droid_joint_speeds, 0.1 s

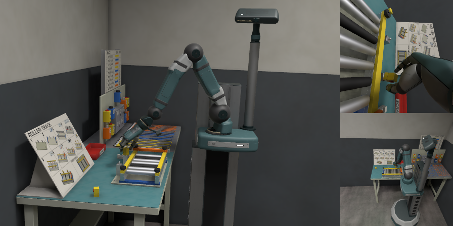R joints 75 21 133 -20 -42, 175 -470 96, -32 -35 -88, 74 -68 0, 26, tips 15 18 125, 15 75 125, 7 44 74. Torso joints 645. Base. Camera 1887 -149 628, -98 -6 -19, -7 100 4

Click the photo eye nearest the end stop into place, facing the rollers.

[0.00, 0.00, 0.00, 0.00, 0.00, 0.79, 0.001, 0.021, 0.001, 0.000, -0.023, 0.000, 0.000, 0.000, 0.000, 0.000, 0.000, 0.000, 0.00]
